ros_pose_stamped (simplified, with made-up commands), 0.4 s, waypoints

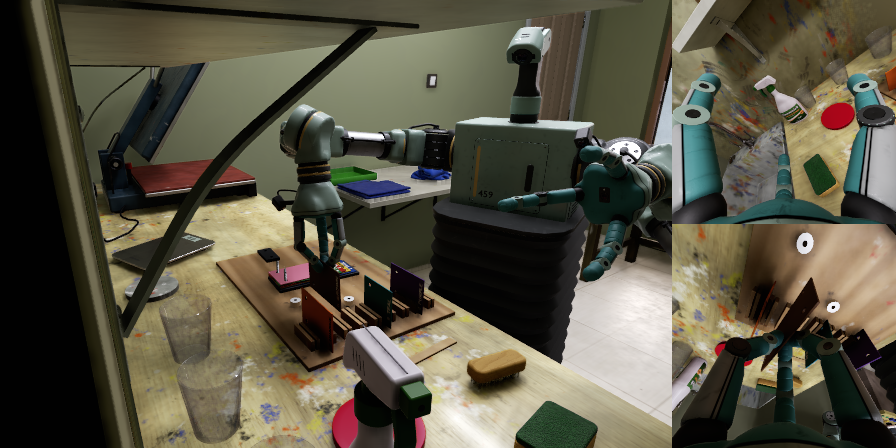R 574 -164 128, 9 19 -98, -91 40 -1, 0, tips 0 -8 147, 6 5 145, -5 5 146. L 541 200 287, 91 -40 -8, -41 -90 -15, 142, tips 0 82 147, 71 -41 147, -71 -41 147. Base. Camera 1116 298 445, -74 -59 -32, -62 78 -1
right_pose: {position: {x: 0.5741, y: -0.1637, z: 0.1277}, orientation: {x: -0.543, y: 0.833, z: 0.054, w: 0.089}}
right_gripper: {position: 0.0000}
right_thumb: {thumb_x: 0.0000, thumb_y: -0.0082, thumb_z: 0.1466}
right_index: {index_x: 0.0065, index_y: 0.0048, index_z: 0.1455}
right_middle: {middle_x: -0.0055, middle_y: 0.0048, middle_z: 0.1460}
left_pose: {position: {x: 0.5412, y: 0.2000, z: 0.2868}, orientation: {x: 0.706, y: -0.206, z: 0.671, w: 0.087}}
left_gripper: {position: 0.1421}
left_thumb: {thumb_x: 0.0000, thumb_y: 0.0820, thumb_z: 0.1466}
left_index: {index_x: 0.0711, index_y: -0.0411, index_z: 0.1465}
left_middle: {middle_x: -0.0711, middle_y: -0.0410, middle_z: 0.1465}
base: {forward: 0.0000, left: 0.0000, turn_left: 0.000}

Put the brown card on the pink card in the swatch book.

right_pose: {position: {x: 0.5345, y: -0.2571, z: 0.1350}, orientation: {x: -0.736, y: 0.618, z: 0.141, w: 0.240}}
right_thumb: {thumb_x: 0.0000, thumb_y: 0.0059, thumb_z: 0.1389}
right_index: {index_x: -0.0060, index_y: -0.0065, index_z: 0.1361}
right_middle: {middle_x: 0.0066, middle_y: -0.0069, middle_z: 0.1361}
left_pose: {position: {x: 0.5409, y: 0.1978, z: 0.2871}, orientation: {x: 0.706, y: -0.207, z: 0.672, w: 0.086}}
base: {forward: 0.0001, left: 0.0001, turn_left: 0.000}
